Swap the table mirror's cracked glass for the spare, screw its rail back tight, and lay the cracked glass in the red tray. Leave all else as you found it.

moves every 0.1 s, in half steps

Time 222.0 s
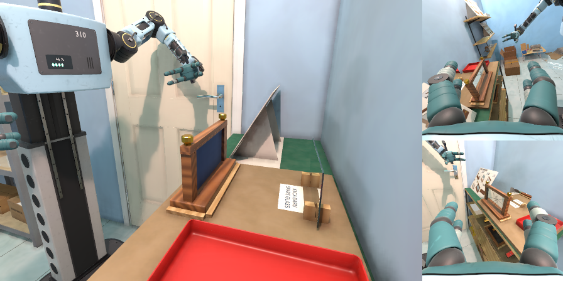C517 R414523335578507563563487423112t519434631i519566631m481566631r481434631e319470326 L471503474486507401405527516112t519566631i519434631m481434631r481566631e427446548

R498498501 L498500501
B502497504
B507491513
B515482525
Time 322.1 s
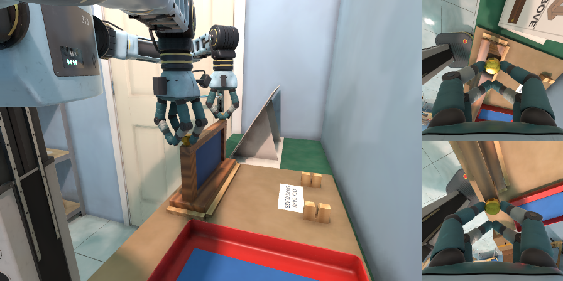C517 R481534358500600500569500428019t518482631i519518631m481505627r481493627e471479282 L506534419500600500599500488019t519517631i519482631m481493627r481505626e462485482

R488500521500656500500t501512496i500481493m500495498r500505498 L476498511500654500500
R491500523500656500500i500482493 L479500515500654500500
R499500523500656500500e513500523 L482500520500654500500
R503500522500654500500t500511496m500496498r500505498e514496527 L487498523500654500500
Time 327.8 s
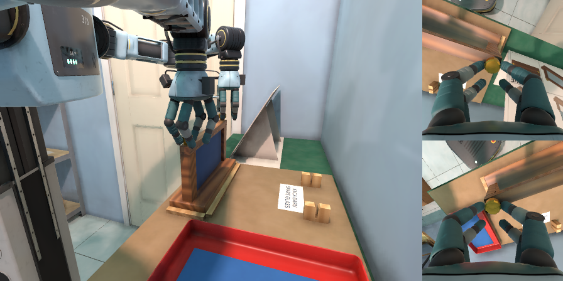C517 R488534358499600500565501576024t518480631i519520631m481519631r481480631e472479284 L511534424499600500502500600023t518519631i519480631m481481631r481519631e462486482

R496500498500516500500t500504500i500499500m500497500r500504500 L498498497500516500500t500495498i500509497m500508497r500492497
R495500496500526500500t500503499i500494498m500495498r500504499 L497498495500526500500t500489496i500517494m500515494r500485494
R493500493500548500500t500508497i500486495m500488495r500511496 L497498492500548500500t500486495i500522491m500519492r500481492
R490500492499572498500t500512495i500478491m500481492r500517493 L495498489499570498500t500487495i500521491
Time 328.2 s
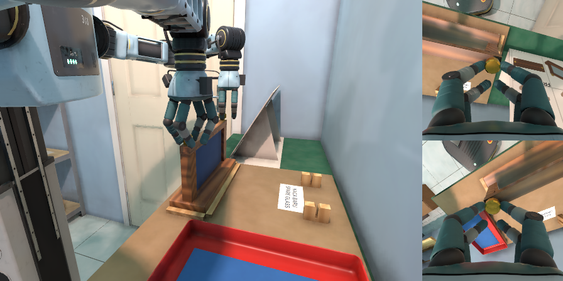C517 R487534358499600500572501569022t518481631i519520631m481515630r481483630e472479283 L511534423499600500512500599021t518518631i519481631m481490628r481510628e462486482

R483498492499602498500t500513495i500478491m500483493r500516493e495498493 L491498484499602498500t500485495i500522491m500509496r500490496
R478498493499628498500t500514495i500477491m500488495r500512495e495496493 L486498483502628499500r500492497
R475498495502644499500i500478491e493498490 L481498484502646499500
R474500501502652499500e498496497 L478500486502652499500t500486495
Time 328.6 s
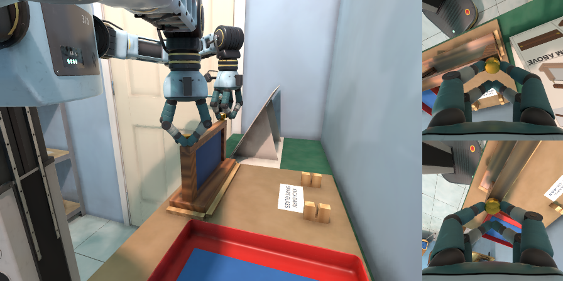C517 R485534357500600500598500517019t518482630i519518631m481504627r481493627e471479282 L510534421500600500565500576020t518517631i519482631m481494626r481506627e463485481

R475498505500654500500e501498502 L476500490500654500500
R476498511500654500500 L472498495500654500500t500487495i500520492m500506497r500494497
R480498516500654500500 L474498501500654500500t500488496m500506498r500495498
R484500519500654500500 L473500506500654500500i500519493m500505498
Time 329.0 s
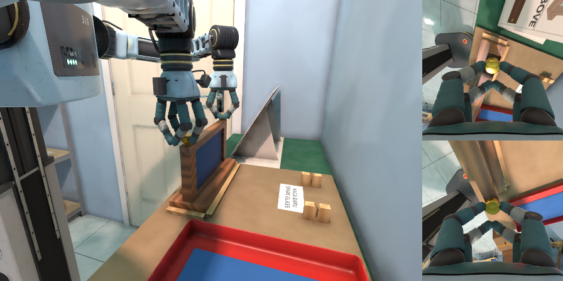C517 R481534358500600500569500428019t518482630i519518631m481504627r481493627e471479282 L506534419500600500599500488020t518517631i519482631m481494627r481506627e462485482

R488500521500656500500 L476500511500654500500
R493500522500656500500 L480500516501654502500t500489496i500518493r500496498
R499498523500654500500 L482500520501654502500m500504498
R504498524500654500500e513500523 L487500523500654500500i500517494m500503499r500497499
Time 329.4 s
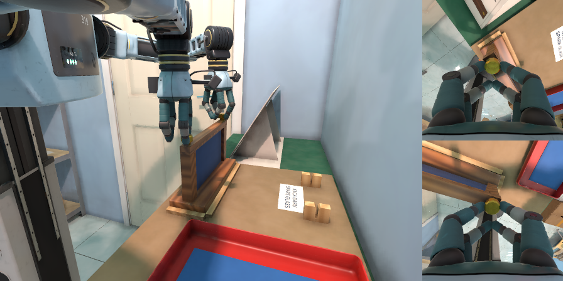C517 R480534362500600500488500401019t518482631i519518631m481504627r481493627e473480286 L502534421500600500553500415020t518518631i519482631m481494627r481506627e460484485

R509500520500654500500e512496521 L493500525500654500500t501489496i500516494
R512500518500656500500 L498500526500654500500
R517500515499654498500 L504500524500654500500e489490512
R520498511499654498500 L509498523500654500500
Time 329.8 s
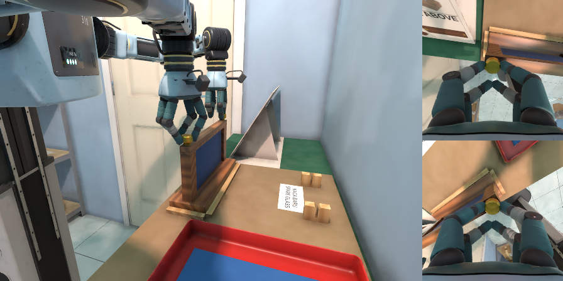C517 R482534365500600500416500447019t518482630i519518631m481504627r481493627e475479289 L502534425500600500469500405020t519518631i519482631m481493627r481506627e457483487

R521500505500654500500 L514498520500654500500
R522500500500654500500 L517500515502654499500
R522500492500654500500t501513495i500479491m500493496r500508496 L521500510502654499500
R519500489499654498500 L523500506500654500500t499489496
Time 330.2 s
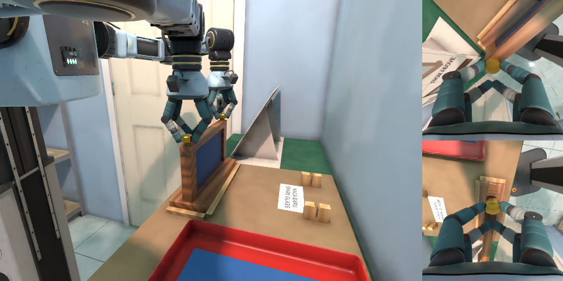C517 R486534366500600500405500531019t518482630i519518631m481505627r481493627e476480290 L505534428500600500407500464020t519518631i519482631m481493627r481506627e456482488

R518500483499654498500 L523500501500654500500
R514500481500646500500 L521500495500646500500
R509498484500606500500 L514498495500604500500
R503498491500558500500t500514495i500478491m500492496r500509496 L507498495502558499500
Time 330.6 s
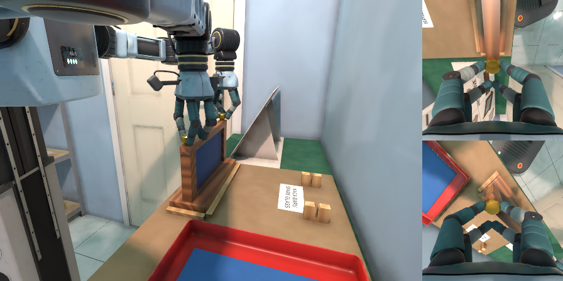C517 R488534364500600500451500587019t519482630i519518631m481505627r481493627e475481288 L508534428500600500407500537020t518518631i519482631m481493627r481506627e458482486

Li501517494m500504498r500496498
hold
hold
hold
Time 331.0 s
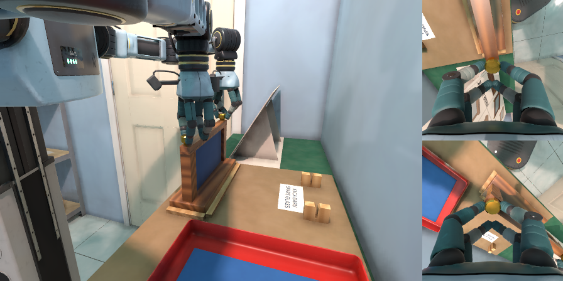C517 R489534363500600500466500594019t519482630i519518631m481505627r481493627e475481288 L509534428500600500414500551020t518518631i519482631m481493627r481506627e459482486

R497498499500492500500t500507498i500489496m500496498r500504498 L497498499500492500500t500494498i500509497m500502499r500498499
R497498502500482500500t500499500i500499500m500499500r500500499 L496498501500480500500t501500500i500500499m500500501r500500501
R495498506500458500500t500498500i500502500m500502500r500498500e503494505 L492498503500456500500t500502500i500498500m500498500r500502500
R491498508500432500500t500496500i500504500m500504500r500496500e505492507 L488498503500430500500t500504500i500496500m500496500r500504500
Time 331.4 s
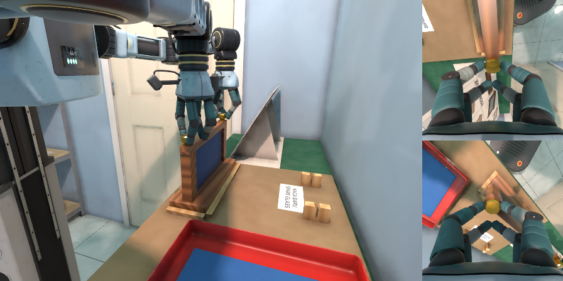C517 R489534364500600500453500588023t519480631i519520632m481506627r481491627e475481288 L508534428500600500408500538024t519520631i519480631m481492628r481507628e458482486

R486498512500398500500t500495500i500505500m500511502r500491502e506492508 L482498502500398500500t500506500i500494500m500490501r500510501
R482498512500372500500t500495501m500513503r500489503 L476500500500374500500i500495500m500488502r500512502e493498507
R478498510500356500500t500498500i500502499m500513503r500490502 L475498495499356498500t500502500i500498500m500489503r500512503
R476500507500350500500m500509502r500492502 L475498493499350498500t500499500m500492502
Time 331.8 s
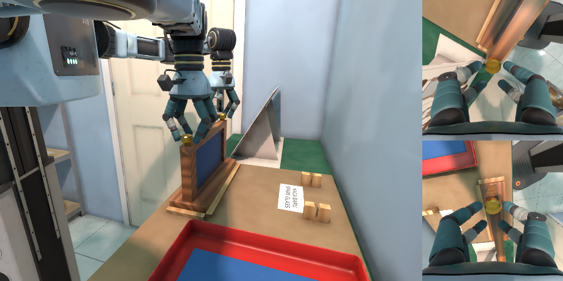C517 R486534366500600500407500536032t519476631i519524631m481518630r481481630e476480290 L505534428500600500405500469033t519525631i519475631m481481630r481519630e457482488

R475500503500348500500m500506501 L478498486500348500500i500501500r500505502
R474500498500346500500 L481500484500346500500t500499500m500497501r500503501
R475500493501346502500m500502501 L485500479500346500500
R477500487501346502500 L489498476500346500500
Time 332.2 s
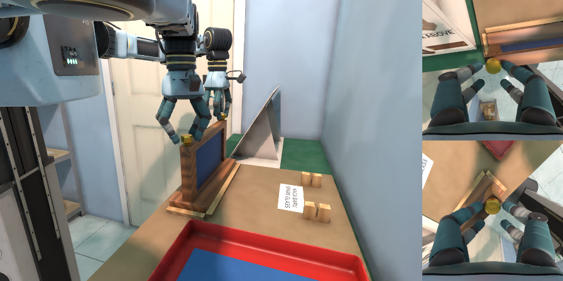C517 R483534366500600500408500461031t519476631i519524631m481522630r481478631e476480290 L502534426500600500453500412031t519523631i519476631m481477631r481522631e457483488

R480498482501348502500r500499500 L493498476500348500500r500501500e514502485
R484498480500348500500 L497498475500348500500e516498484
R489498476500348500500 L504500478500346500500
R493500476500346500500e488490479 L510498479499346498500
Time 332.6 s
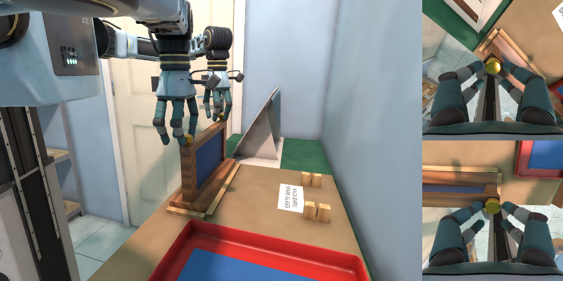C517 R480534362500600500481500402031t519476631i519524631m481523631r481477631e474480287 L502534422500600500548501412031t519523631i519476631m481477631r481523631e459483485

R499500477500346500500 L515498483499346498500
R503500476500348500500 L518498483500348500500
R508498480501348502500 L519500489500348500500
R514498481501348502500 L520500494500348500500
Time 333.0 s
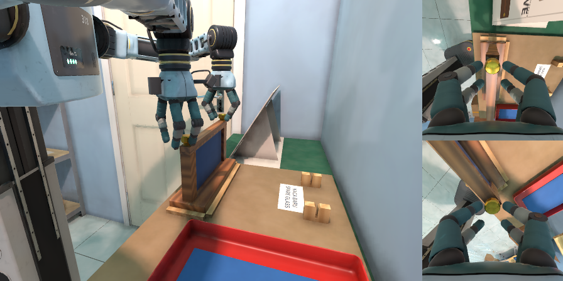C517 R481534358500600500563500423031t519476631i519524631m481523631r481477631e472479283 L506534420500600500598500481031t519523631i519476631m481477631r481523631e461484482

R517500486501346502500 L520500501500346500500
R519500489500346500500 L521498505500346500500
R521500495500346500500e501496502 L520498511500346500500
R520498498500356500500e503492505 L516498513500356500500
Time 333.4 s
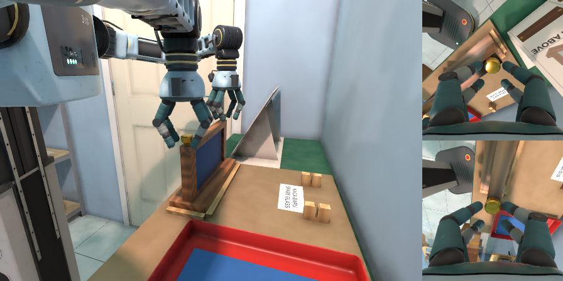C517 R484534357499600500600501499031t519476631i519524631m481523631r481477631e471479282 L509534420499600500578501563031t519523631i519476631m481477631r481523631e463485481

R514498500500396500500 L511500512500396500500
R506498501502442499500
hold
L497498499502494499500
